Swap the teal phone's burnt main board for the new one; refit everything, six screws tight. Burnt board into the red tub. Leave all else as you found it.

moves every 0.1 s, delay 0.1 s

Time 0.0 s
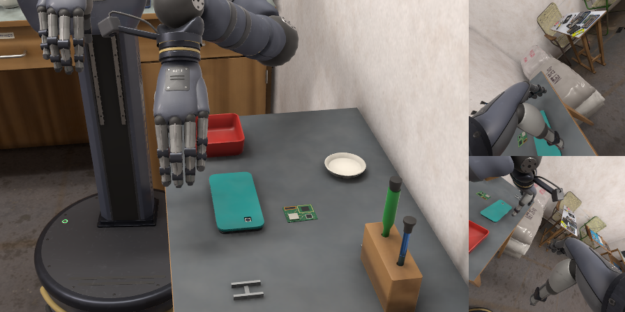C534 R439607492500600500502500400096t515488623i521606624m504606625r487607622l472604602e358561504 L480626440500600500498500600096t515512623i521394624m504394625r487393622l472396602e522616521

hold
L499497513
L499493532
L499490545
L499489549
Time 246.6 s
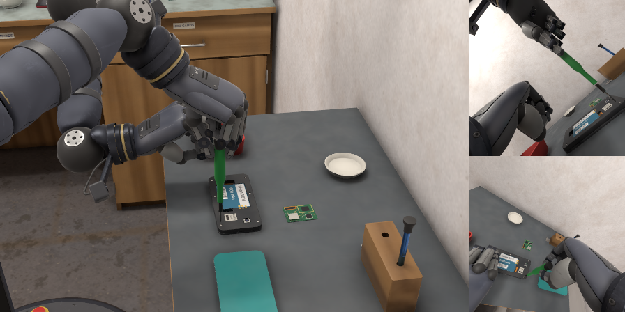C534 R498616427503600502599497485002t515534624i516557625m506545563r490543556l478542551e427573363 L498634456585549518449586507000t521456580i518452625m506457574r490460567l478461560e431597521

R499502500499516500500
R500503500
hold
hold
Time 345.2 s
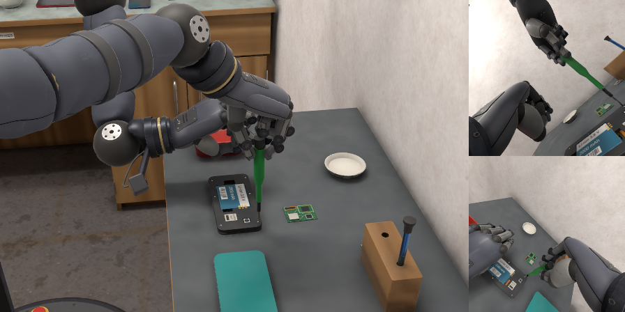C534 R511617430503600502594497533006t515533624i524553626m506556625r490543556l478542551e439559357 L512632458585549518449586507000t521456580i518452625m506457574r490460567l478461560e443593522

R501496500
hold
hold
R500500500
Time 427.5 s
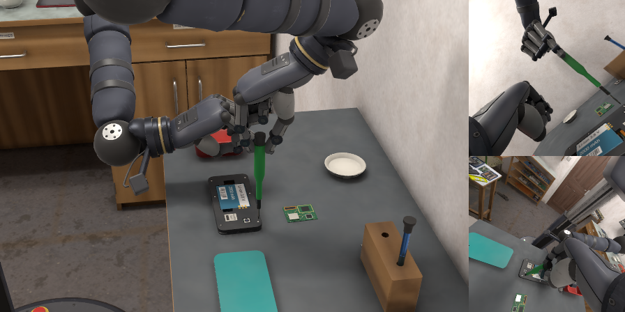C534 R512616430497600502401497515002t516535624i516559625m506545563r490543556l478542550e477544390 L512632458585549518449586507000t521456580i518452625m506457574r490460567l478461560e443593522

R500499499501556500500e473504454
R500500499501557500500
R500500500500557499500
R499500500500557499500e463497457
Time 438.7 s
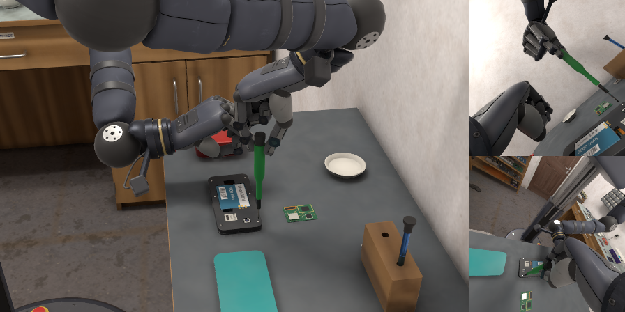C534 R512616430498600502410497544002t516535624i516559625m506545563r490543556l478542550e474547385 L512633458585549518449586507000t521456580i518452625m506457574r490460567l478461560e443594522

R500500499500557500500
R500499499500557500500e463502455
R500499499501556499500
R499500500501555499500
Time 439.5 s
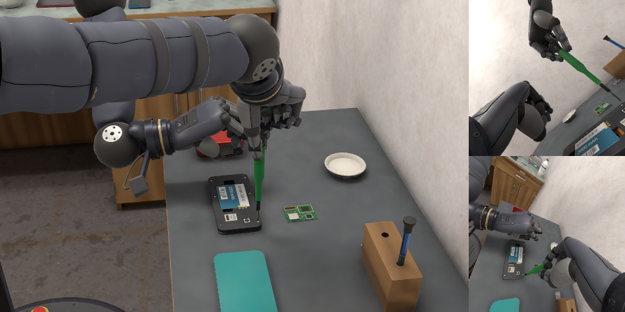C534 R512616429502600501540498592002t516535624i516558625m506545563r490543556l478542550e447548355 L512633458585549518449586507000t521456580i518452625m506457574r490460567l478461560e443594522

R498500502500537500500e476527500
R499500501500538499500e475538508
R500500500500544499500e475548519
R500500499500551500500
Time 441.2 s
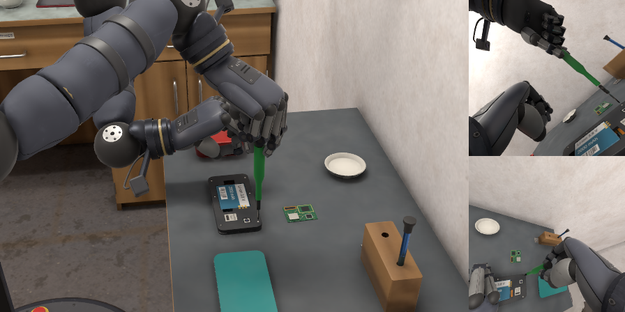C534 R511616429502600498591497459002t516535624i516559625m506545563r490543556l478542550e436583379 L512633458585549518449586507000t521456580i518452625m506457574r490460567l478461560e443594521

R500501500
R500502501
R499502501
R499501500
hold
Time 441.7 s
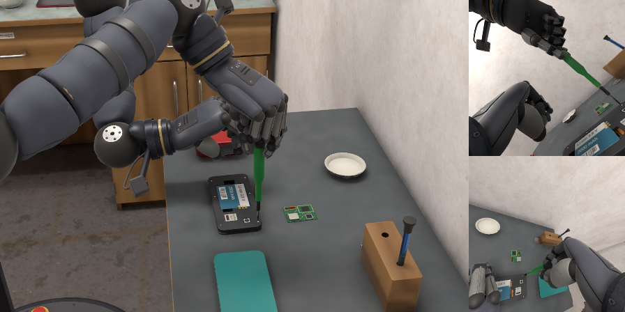C534 R511617429502600498591497459002t516535624i516559625m506545563r490543556l478542550e436583379 L512633458585549518449586507000t521456580i518452625m506457574r490460567l478461560e443594521

hold
hold
R500498500
R500496500
hold
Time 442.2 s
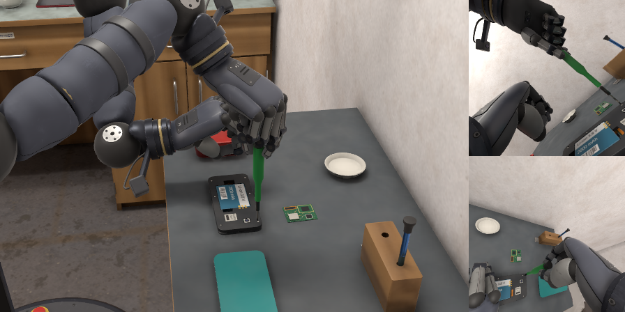C534 R511616429502600498591497459002t516535624i516559625m506545563r490543556l478542550e436583379 L512633458585549518449586507000t521456580i518452625m506457574r490460567l478461560e443594521

hold
R500501500
hold
hold
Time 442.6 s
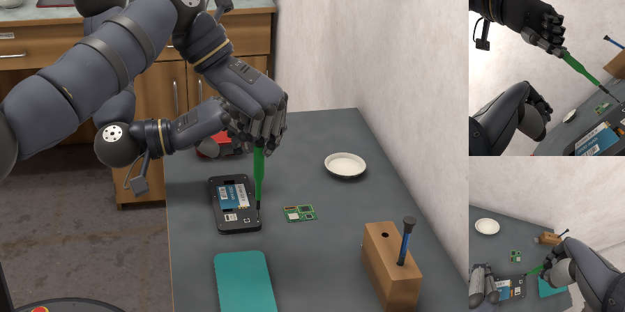C534 R511616429502600498591497459002t516535624i516559625m506545563r490543556l478542550e436583379 L512633458585549518449586507000t521456580i518452625m506457574r490460567l478461560e443594521

hold
R500501501
hold
R500502500
hold
R500501500
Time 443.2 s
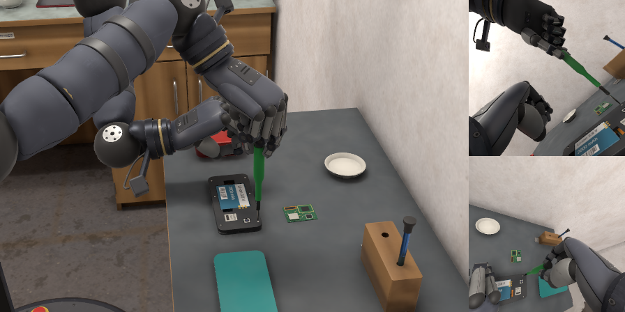C534 R511617429502600498591497459002t516535624i516559625m506545563r490543556l478542550e436583379 L512633458585549518449586507000t521456580i518452625m506457574r490460567l478461560e443594521

hold
hold
R500498500
R500497500
hold
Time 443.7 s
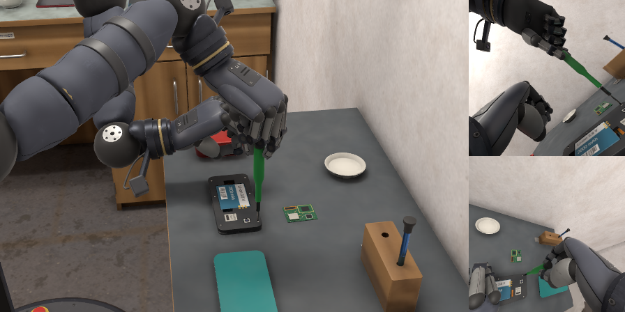C534 R511616429502600498591497459002t516535624i516559625m506545563r490543556l478542550e436583379 L512633458585549518449586507000t521456580i518452625m506457574r490460567l478461560e443594521

R500501500
hold
R499502500
hold
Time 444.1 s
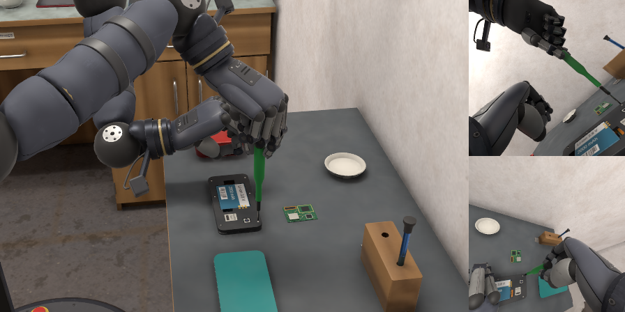C534 R511617429502600498591497459002t516535624i516559625m506545563r490543556l478542550e436583379 L512633458585549518449586507000t521456580i518452625m506457574r490460567l478461560e443594521

hold
hold
R500499500
R500497500
hold
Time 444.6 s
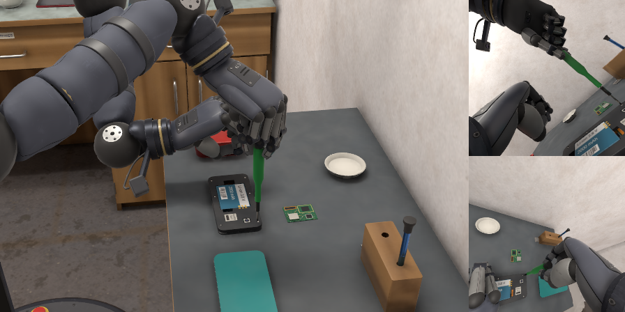C534 R511616429502600498591497459002t516535624i516559625m506545563r490543556l478542550e436583379 L512633458585549518449586507000t521456580i518452625m506457574r490460567l478461560e443594521

R500500500
R500502500
R500502500
Rt501526489
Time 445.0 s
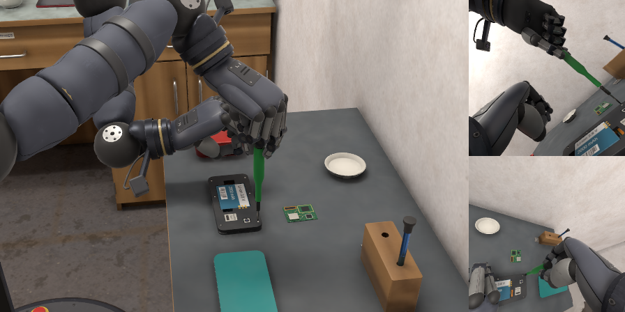C534 R511617429502600497591497459002t516535624i516559625m506545563r490543556l478542550e436583379 L512633458585549518449586507000t521456580i518452625m506457574r490460567l478461560e443594521

hold
hold
R500501500
R500502500
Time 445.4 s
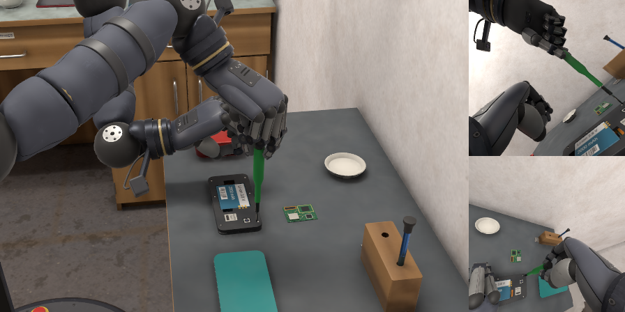C534 R511617429502600498591497459002t515535624i516559625m506545563r490543556l478542550e436583379 L512633458585549518449586507000t521456580i518452625m506457574r490460567l478461560e443594521

R499502500
R499503501500499500500
R500503500500492500500
R500503500500484500500e498490482
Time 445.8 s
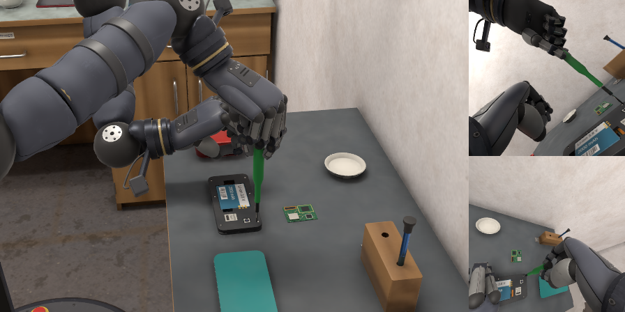C534 R511617430503600498592497461002t514535624i516559625m506545563r490543556l478542550e435583379 L512633458585549518449586507000t521456580i518452625m506457574r490460567l478461560e443594521

R499503499500475501500
R499503498500468501500t504526489
R500503499500464500500
R500503499500463500500
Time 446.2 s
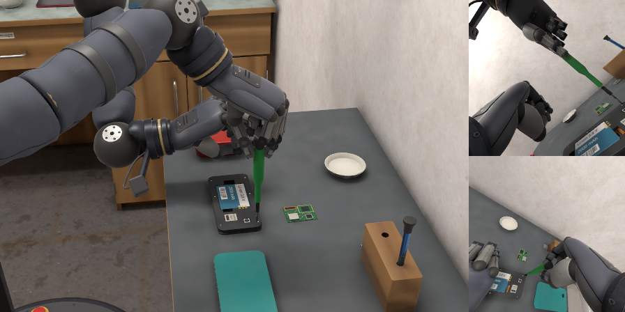C534 R511617429503600498600497499002t514535624i516559625m506545563r490543556l478542550e434577370 L512633458585549518449586507000t521456580i518452625m506457574r490460567l478461560e443594522

R500503499501463501500
R500503499501464501500
R500503500500464501500
R500503500500463500500
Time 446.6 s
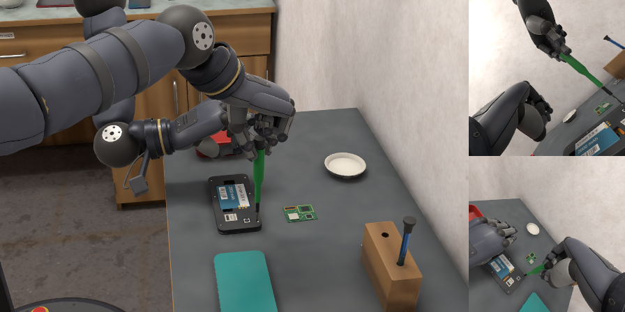C534 R512617429503600500587497550002t514535624i516559625m506545563r490543556l478542550e434566359 L512633458585549518449586507000t521456580i518452625m506457574r490460567l478461560e443594522

R500503499501463500500
R500503498501464501500t505526489
R500503499500464501500
R501503500500463500500
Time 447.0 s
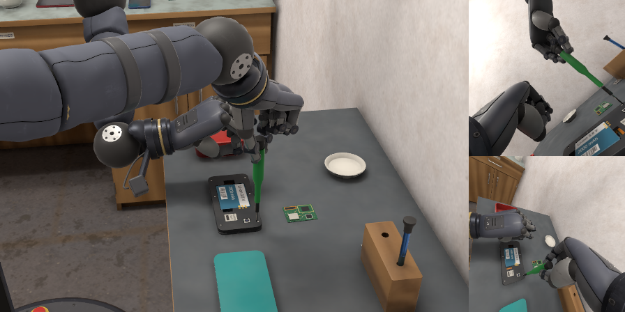C534 R512617429503600501549497587002t515535624i516559625m506545563r490543556l478542550e440557356 L512633458585549518449586507000t521456580i518452625m506457574r490460567l478461560e443594522

R501503500501463500500
R500503501501463501500
R500503501500463501500
R500503500500463500500
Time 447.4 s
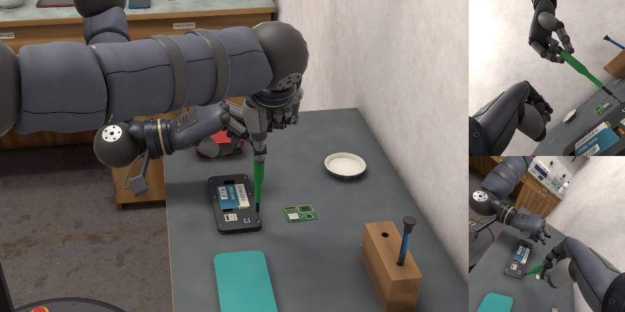C534 R512617429501600503491497600002t516535624i516559625m506545563r490543556l478542550e451557363 L512633458585549518449586507000t521456580i518452625m506457574r490460567l478461560e443594522

R500503500500463500500
R500503501500463501500e528495527
R500503501499463501500
R500502500499463500500
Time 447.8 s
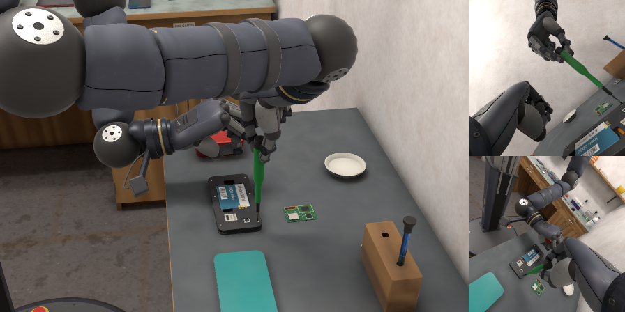C534 R512617430500600504441497581002t516535624i516559625m506545563r490543556l478542550e463556374 L512633458585549518449586507000t521456580i518452625m506457574r490460567l478461560e443594522

R500502500500464500500
R500502500500464501500
R499502501499463500500
R499502501499463500500
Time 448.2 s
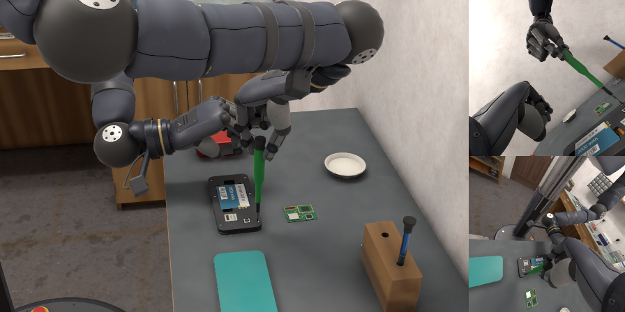C534 R512617430498600503411497546002t516535624i516559625m506545563r490543556l478542550e469554383 L512633458585549518449586507000t521456580i518452625m506457574r490460567l478461560e443594521

R500502500499463500500e515491524
R500502500499464500500e514487520
R500502500500471500500e512486514
R500502500500479501500
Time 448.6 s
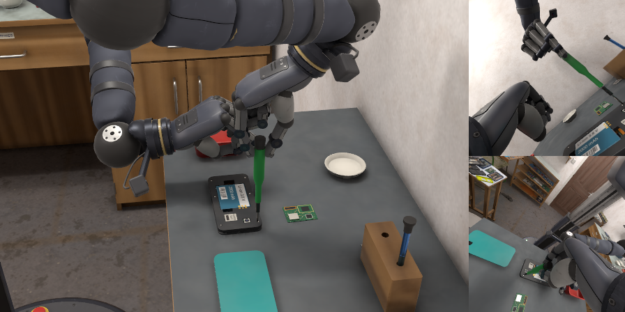C534 R512617430497600501400497495002t516535624i516559625m506545563r490543556l478542550e476550392 L512633458585549518449586507000t521456580i518452625m506457574r490460567l478461560e443594521

R500502500500488500500e506493506
hold
hold
hold
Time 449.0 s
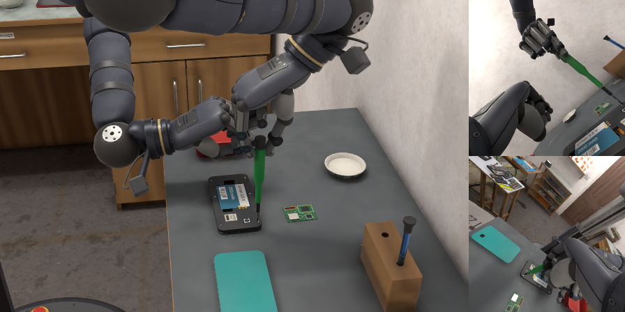C534 R512617430497600501402497481002t516535624i516559625m506545563r490543556l478542550e478546394 L512633458585549518449586507000t521456580i518452625m506457574r490460567l478461560e443594522

R500501500
R500500500
R500498500
R500497500500502500500
R500496500500512500500
R499497500500524500500
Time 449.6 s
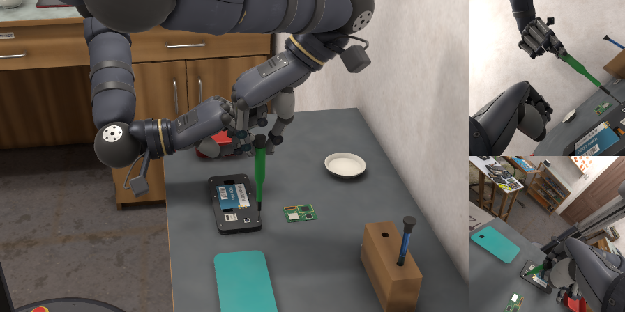C534 R512616430497600501401497484002t516535624i516559625m506545563r490543556l478542550e478546394 L512633458585549518449586507000t521456580i518452625m506457574r490460567l478461560e443594522

R499499500500538500500
R500500500500550500500e484507470
R501500499500555500500
R501500499501556500500
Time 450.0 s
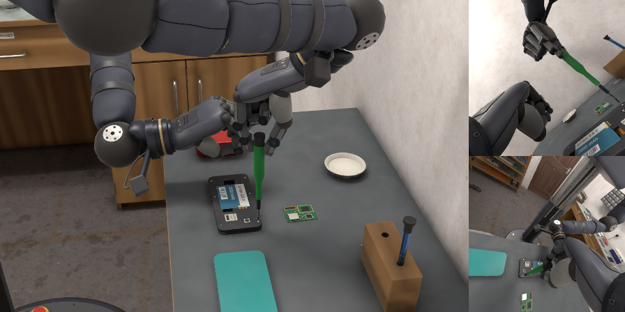C534 R512616430498600502410497544002t516535624i516559625m506545563r490543556l478542550e474549386 L512633458585549518449586507000t521456580i518452625m506457574r490460567l478461560e443594522

R500500499501557500500e466506454
R499499499500557499500
R499499499500556499500
R499499500501555499500
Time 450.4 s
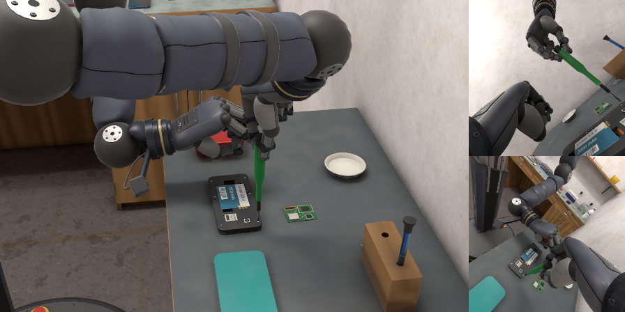C534 R512616429500600502472498596002t516535624i516559625m506545563r490543556l478542550e460551367 L512633458585549518449586507000t521456580i518452625m506457574r490460567l478461560e443594522

R499500500501550499500e471493472
R500500500501543499500
R500500501500539500500e481500487
R498500502500538500500e478516494
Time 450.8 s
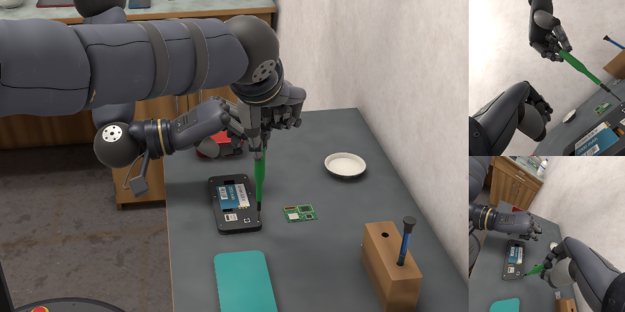C534 R512616429502600501540498591002t516535624i516559625m506545563r490543556l478542550e447549355 L512633458585549518449586507000t521456580i518452625m506457574r490460567l478461560e443594522

R498500502501538500500e475530502
R499500501500541499500e473542512
R500500500500547499500e473553525
R501500499500552500500
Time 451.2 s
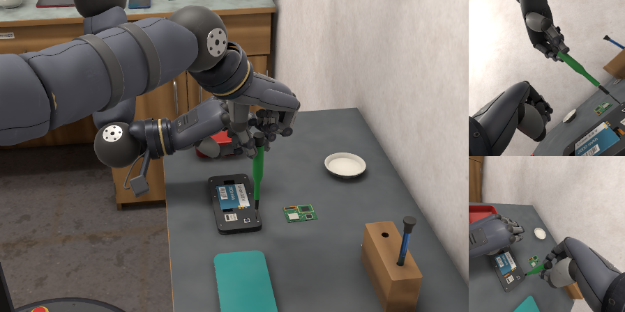C534 R512616430503600500584497554002t516535624i516559625m506545563r490543556l478542550e437560356 L512633458585549518449586507000t521456580i518452625m506457574r490460567l478461560e443594522

R500500499499556500500
R500499500499554500500
R500500501499544500500
R500500501499532500500
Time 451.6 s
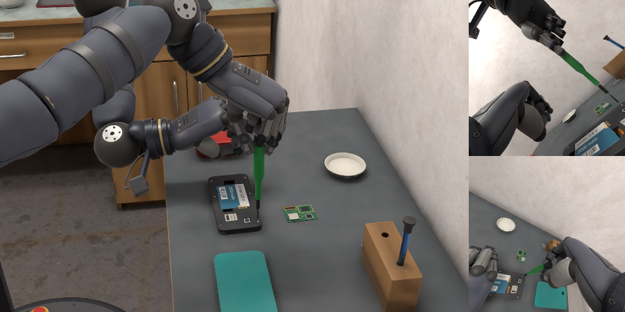C534 R512615429503600499598497480002t516535624i516559625m506545563r490543556l478542550e433579372 L512633458585549518449586507000t521456580i518452625m506457574r490460567l478461560e443594522

R499501501499517501500
R499502500
hold
R500501500499500500500
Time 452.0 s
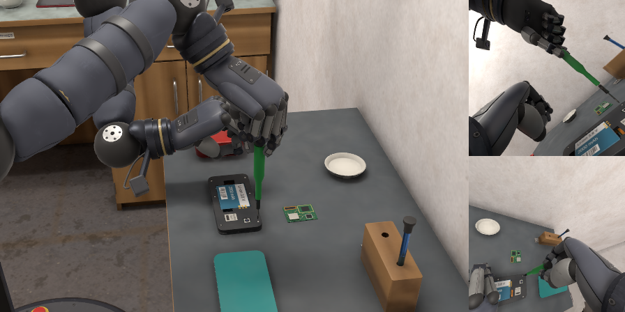C534 R511616429502600498591497459002t516535624i516559625m506545563r490543556l478542550e434584381 L512633458585549518449586507000t521456580i518452625m506457574r490460567l478461560e443594522

hold
hold
hold
hold
